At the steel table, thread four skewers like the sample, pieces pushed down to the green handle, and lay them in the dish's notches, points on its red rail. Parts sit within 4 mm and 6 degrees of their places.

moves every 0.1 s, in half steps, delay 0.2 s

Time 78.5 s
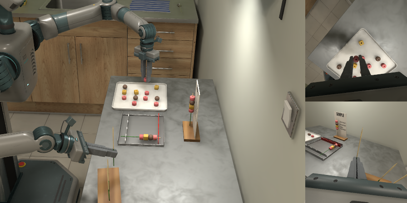C531 R475717531584544531535500406001e338681483 L501729695500600500578500438022e447656761

R532502665502476499500 L495458442
R532502665502476499500 L494458440
R531502664502476499500e651462520 L495458442
R529500664500476500500e656468529 L495458442
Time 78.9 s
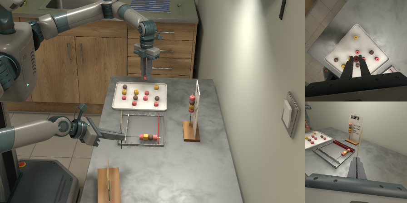C531 R480717554580544540545500411001e357675482 L500723687500600500578500438022e450652754

R531500664500476500500e656486538 L495458442
R531502664500478500500e658502550 L494458443
R531502664500478500500e651520556 L495458442
R530502662501478497500e648524567 L495458442
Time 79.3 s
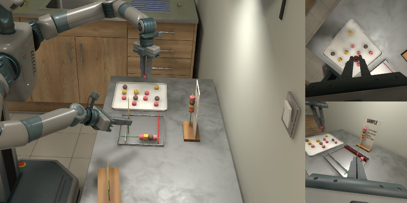C531 R486718584573544552558500419001e382670486 L500715676500600500578500438022e453648746

R530500662501478497500e643522575 L495458442
R530500662502478499500e636526584 L495458442
R528506658500478500500e627532588 L495460442
R527514652500478500500e617534593 L495462442
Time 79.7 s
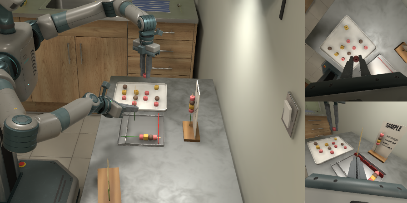C531 R491719611566544561568500427001e406672496 L500708666500600500578500438022e455644738

R522534623500482500500e592538579 L495466442
R514558580501488497500e556564557 L494470443
R505572540e520590530 L495476446
R500566513e497594513 L495480451
